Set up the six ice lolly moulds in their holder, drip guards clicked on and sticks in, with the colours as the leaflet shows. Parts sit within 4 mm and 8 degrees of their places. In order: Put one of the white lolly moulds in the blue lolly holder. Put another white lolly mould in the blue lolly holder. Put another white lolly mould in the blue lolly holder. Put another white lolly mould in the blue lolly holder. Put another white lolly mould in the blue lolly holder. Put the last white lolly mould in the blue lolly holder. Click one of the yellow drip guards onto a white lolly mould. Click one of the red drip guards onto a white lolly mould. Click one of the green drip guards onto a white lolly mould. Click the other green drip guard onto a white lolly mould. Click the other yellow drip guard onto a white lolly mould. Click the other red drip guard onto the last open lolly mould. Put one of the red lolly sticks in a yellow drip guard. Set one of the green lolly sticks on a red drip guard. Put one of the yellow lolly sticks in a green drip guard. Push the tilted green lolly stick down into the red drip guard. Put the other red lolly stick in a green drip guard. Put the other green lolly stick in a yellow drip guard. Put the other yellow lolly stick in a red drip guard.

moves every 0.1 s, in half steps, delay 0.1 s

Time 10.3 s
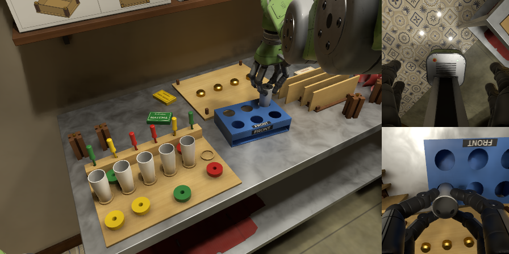C540 R552613427500600500405500468014t519485645i518515645m482515645r482484645e547539350 L450584266500600500539500592126t518574647i518426647m482426647r482574647e494542206

R501526496t500504499i500494498m500494498r500506498
R502512498t500499500i500501500m500501500r500499500
R500504498i500501500r500499500
Rt500499500i500501500m500501500r500499500
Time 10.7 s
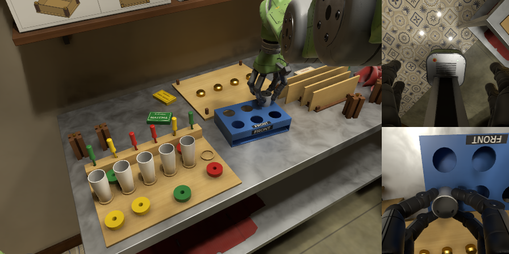C540 R552618427500600500405500468018t519483646i518517646m482517646r482483646e547540351 L450584266500600500539500592126t518574647i518426647m482426647r482574647e494542206

Rt500498500i500502500m500502500r500498500
Rt500495500i500505500m500505500r500496500
Rt499493500i500507500m500507500r500494500
Ri500506501m500506501r500495501
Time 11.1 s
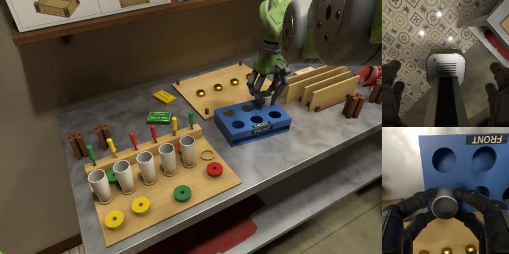C540 R552618427500600500405500468025t519479646i518520646m482520646r482480646e547540351 L450584266500600500539500592126t518574647i518426647m482426647r482574647e494542206

Rt500498501i500503501m500503501
hold
R501496494
hold
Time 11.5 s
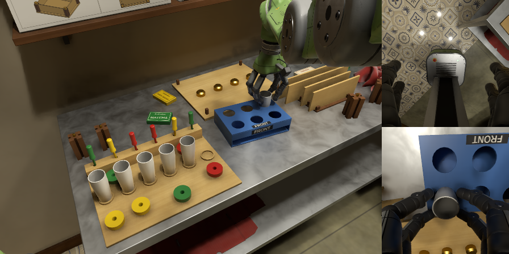C540 R552618427500600500405500468033t519476647i518525647m482524646r482476647e547540351 L450584266500600500539500592126t518574647i518426647m482426647r482574647e494542206

R501496496
hold
hold
hold
R501472496
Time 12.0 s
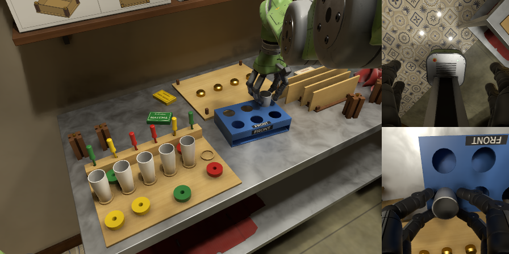C540 R552618427500600500405500468032t519476647i518525647m482524646r482476647e547540351 L450584266500600500539500592126t518574647i518426647m482426647r482574647e494542206

R495448491
R474440474500498500500
R451444454498494500500
R433458439498494500500
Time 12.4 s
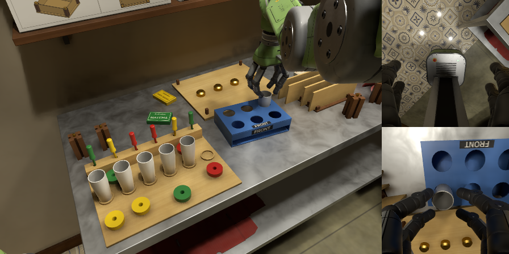C540 R550610425500600501405500467032t519476647i518524647m482524646r482476647e546542347 L450584266500600500539500592126t518574647i518426647m482426647r482574647e494542206

R426476433498494500500
R422492431498494500500
R422498431498494500500
R422500429
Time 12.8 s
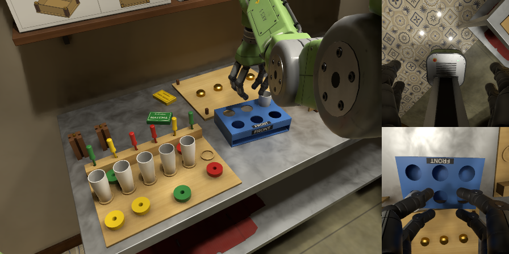C540 R534604412500600501407501463032t519476647i518524647m482524646r482476647e539550335 L450584266500600500539500592126t518574647i518426647m482426647r482574647e494542206

R422500429498496502500
R422500429498494502500
R422498429498494502500
R422498431498494500500e481506454
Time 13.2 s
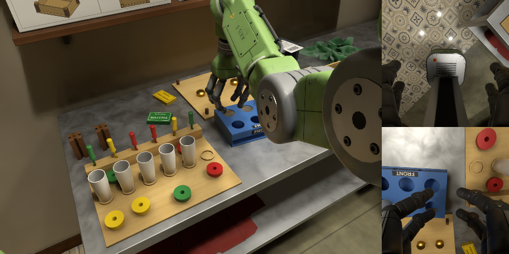C540 R518604397500600501408501460032t519476647i518524647m482524646r482476647e534555323 L450584266500600500539500592126t518574647i518426647m482426647r482574647e494542206

R422500431498494500500
R422504431500494502500
R428508434500494502500
R442510446
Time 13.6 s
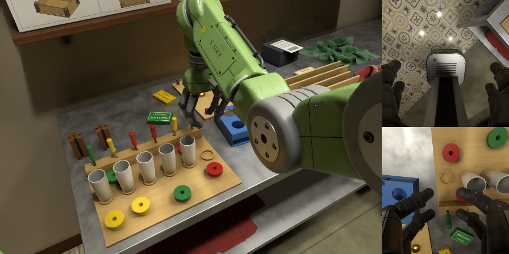C540 R501604383501600501410501456032t519476647i518524647m482524646r482476647e530557313 L450584266500600500539500592126t518574647i518426647m482426647r482574647e494542206

R460514461
R481512479
hold
R500498498
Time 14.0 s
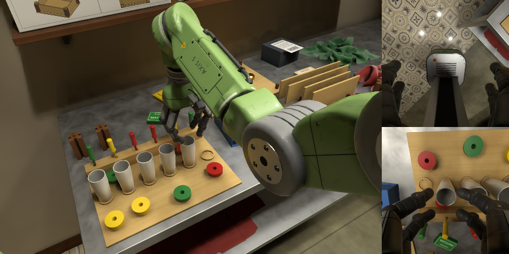C540 R491607375501600501411501455032t519476647i518524647m482524646r482476647e528559309 L450584266500600500539500592126t518574647i518426647m482426647r482574647e494542206

hold
hold
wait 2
R500498500
hold
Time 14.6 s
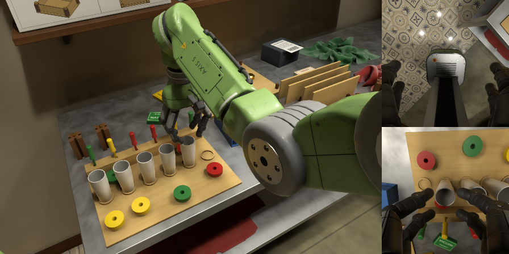C540 R491607375500600500411500455032t519476647i518524647m482524646r482476647e528559309 L450584266500600500539500592126t518574647i518426647m482426647r482574647e494542206

hold
hold
R502520498e500518502
R502538500
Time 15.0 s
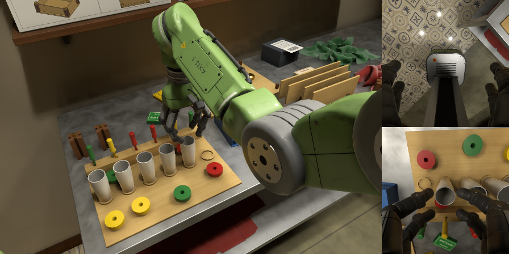C540 R491607375500600500411500455032t519476647i518524647m482524646r482476647e528559309 L450584266500600500539500592126t518574647i518426647m482426647r482574647e494542206

R502540498
R500530500t500503500i500497500m500497500r500503500
R502520498t500505500i500495500m500495500r500505500
R503508496t500505500i500495500r500505500
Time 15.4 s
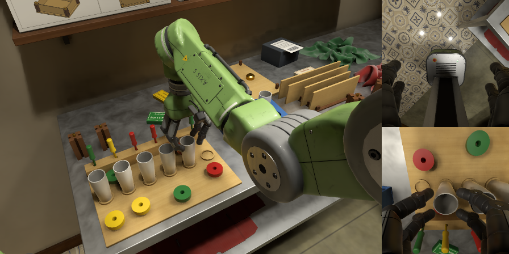C540 R491615376500600500411500455031t519477647i518524647m482524647r482476647e528563309 L450584266500600500539500592126t518574647i518426647m482426647r482574647e494542206

R503502496t500505500i500495500m500495500r500505500
Rt500504500i500495500m500495500r500505500
R500498498t500507498i500490497m500491497r500510497
R500494498t500514494i500480491m500480491r500520491
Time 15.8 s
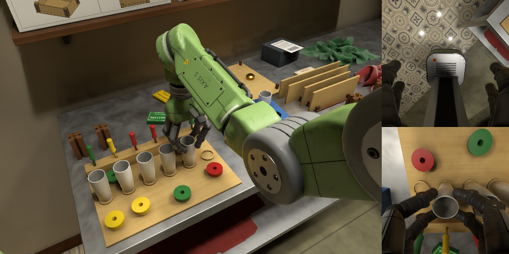C540 R491617376500600500411500455020t519482647i518519647m482518647r482482647e529563308 L450584266500600500539500592126t518574647i518426647m482426647r482574647e494542206

R500470498t500517492i500475488m500476488r500524488
R504442501t499514494i500480491m500481492r500520491
R516416513500502500500t499512495i500482493m500483494r500518493
R530404527500504500500r500517493
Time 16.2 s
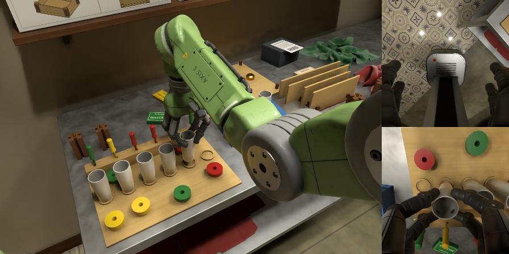C540 R492611376500600501411500455014t519485646i518516645m482515645r482485645e528562309 L450584266500600500539500592126t518574647i518426647m482426647r482574647e494542206

R547414546498506500500m500483493
R563434561498506500500t499511495i500483493
R573454573500506500500
R579472578500506498500
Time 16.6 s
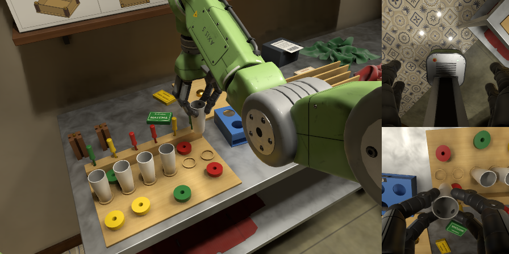C540 R501594385499600500409500458015t519485646i518516646m482516646r482484645e529553317 L450584266500600500539500592126t518574647i518426647m482426647r482574647e494542206

R580486580500506498500
R580494580500506498500
R580502580502506500500
R581510578502506500500
